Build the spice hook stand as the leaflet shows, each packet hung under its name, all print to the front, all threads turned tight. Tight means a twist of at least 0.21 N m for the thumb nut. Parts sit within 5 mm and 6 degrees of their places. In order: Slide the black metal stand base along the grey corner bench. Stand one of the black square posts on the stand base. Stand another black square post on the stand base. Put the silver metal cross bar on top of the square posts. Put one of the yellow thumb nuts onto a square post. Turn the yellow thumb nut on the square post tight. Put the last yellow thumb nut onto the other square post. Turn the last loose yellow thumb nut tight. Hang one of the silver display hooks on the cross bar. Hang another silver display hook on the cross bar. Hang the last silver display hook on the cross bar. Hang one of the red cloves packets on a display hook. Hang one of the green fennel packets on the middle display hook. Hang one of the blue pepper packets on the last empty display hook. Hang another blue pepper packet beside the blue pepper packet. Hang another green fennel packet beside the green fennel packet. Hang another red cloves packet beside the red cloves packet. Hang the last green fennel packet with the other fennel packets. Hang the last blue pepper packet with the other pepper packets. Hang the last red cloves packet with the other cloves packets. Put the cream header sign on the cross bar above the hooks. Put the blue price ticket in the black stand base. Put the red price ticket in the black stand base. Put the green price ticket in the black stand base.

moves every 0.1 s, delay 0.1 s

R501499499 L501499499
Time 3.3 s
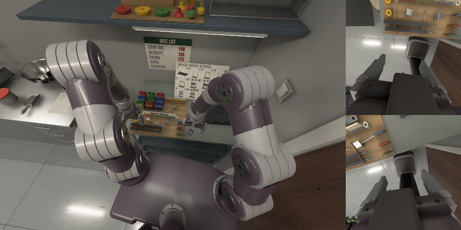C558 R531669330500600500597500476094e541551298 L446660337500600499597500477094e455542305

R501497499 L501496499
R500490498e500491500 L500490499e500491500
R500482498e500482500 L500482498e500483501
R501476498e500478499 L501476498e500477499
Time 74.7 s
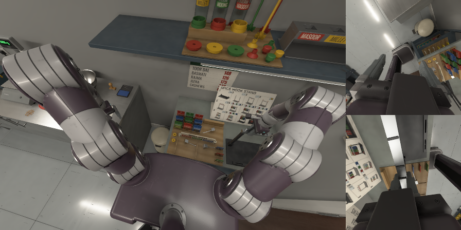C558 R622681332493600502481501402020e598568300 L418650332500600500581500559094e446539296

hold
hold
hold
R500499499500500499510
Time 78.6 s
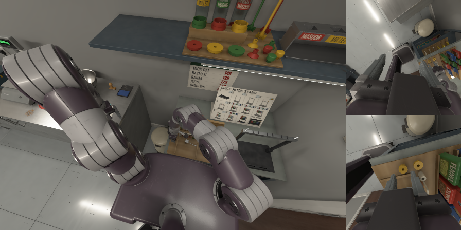C558 R505731341501600499528501596040e519609316 L419650332500600500581500559094e447539295

hold
R500501499
hold
R501500499
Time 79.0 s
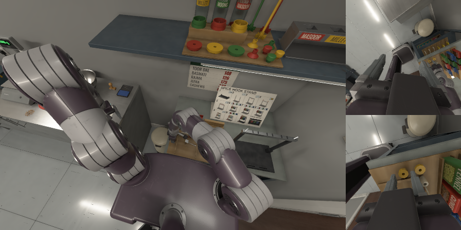C558 R504735341500600499528501596040e518615316 L419650332500600500581500559094e446539295

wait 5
R501499499
hold
hold
R500500499501496500500
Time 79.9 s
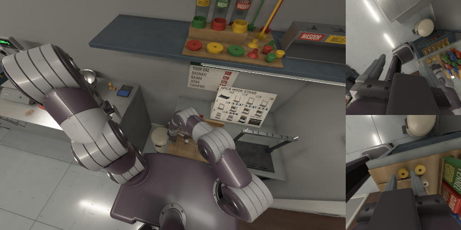C558 R504735342500600499528501596040e519615316 L419650332500600500581500559094e446539295

R499502499501493501500
R499505499501495501500
R500507499
R500509499
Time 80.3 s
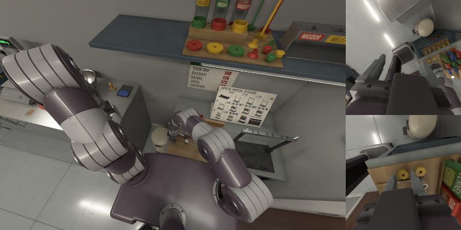C558 R504737342499600501521500598040e518616316 L419650332500600500581500559094e446539295

R500510499500500500500
R501508499
R501505499500500500460
hold
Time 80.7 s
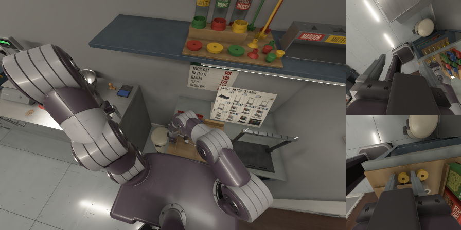C558 R504741342499600500521500598040e519621315 L419650332500600500581500559094e446539295

hold
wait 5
R501498499
R501489499
R502477499
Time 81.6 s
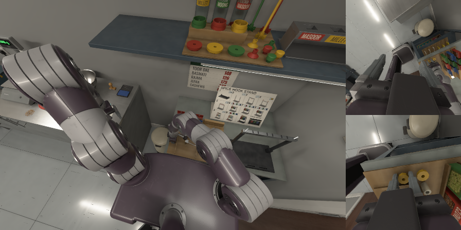C558 R504741342499600500521500598029e519621315 L419650332500600500581500559094e446539295

R509463498500497500500
R518453498500494500500
R534455496499491499500
R547462495499488499500
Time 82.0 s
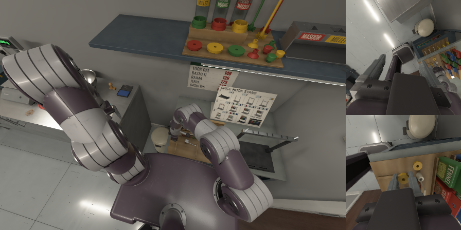C558 R508727341499600501517499599029e521605316 L419650332500600500581500559094e446539295

R553466495499487499500
R555467495500487499500
R555467495500488499500
R554467495499488499500
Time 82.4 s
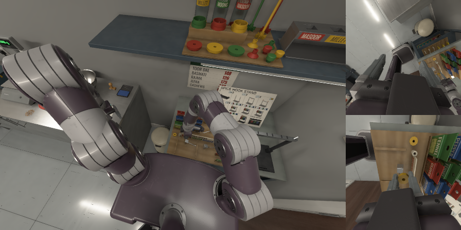C558 R529711340499600501498499600029e535588317 L419650332500600500581500559094e446539295

R554467494499489499500
R555467494500489499500
R555468494500489499500
R555468495499490499500
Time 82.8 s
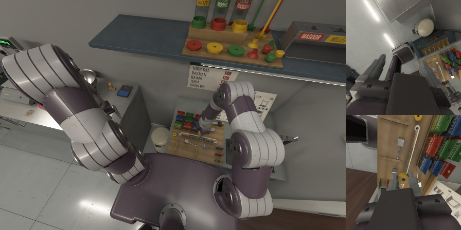C558 R552697338499600501481499598029e553574314 L418650332500600500581500559094e446539295

R555467495499490499500
R555467495500489499500
R554467495500489499500
R554467494499489499500
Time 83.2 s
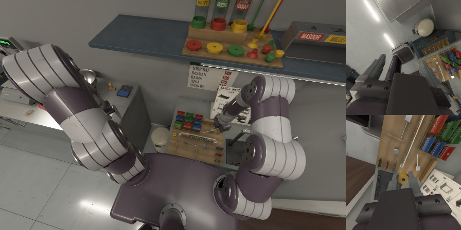C558 R575683336499600501466499594029e569563306 L418650332500600500581500559094e445539296

R555467495499488499500
R555468495499488500500
R553469495500488500500
R549473496500488499500
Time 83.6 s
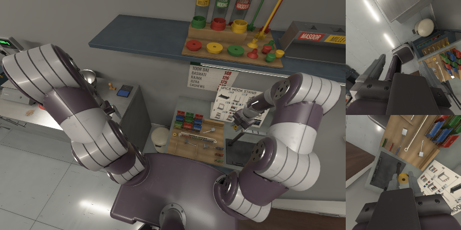C558 R598669335499600500450499587029e580556298 L418650332500600500581500559094e446539296

R535489496500491499500
R519505497500495499500
R508507499
R503502500500499499500
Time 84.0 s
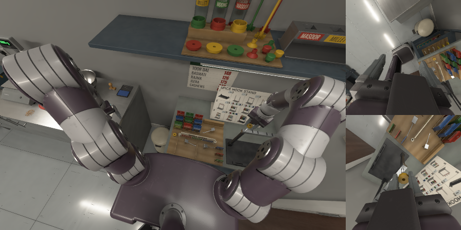C558 R613664333499600501439499579029e586556295 L418650332500600500581500559094e445539296

hold
hold
hold
R500500498
